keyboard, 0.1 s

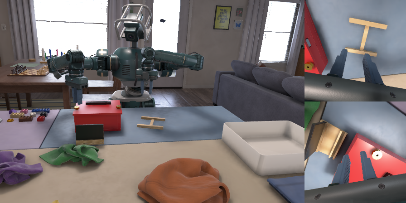R -339 341 1046, 0 100 1, -80 -1 60, 22. L -18 327 1219, 0 100 -2, 98 0 -18, 33. Base. Camera 507, 1 30 95, 100 -4 0

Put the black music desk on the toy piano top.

R> d5 f3 s6 q8
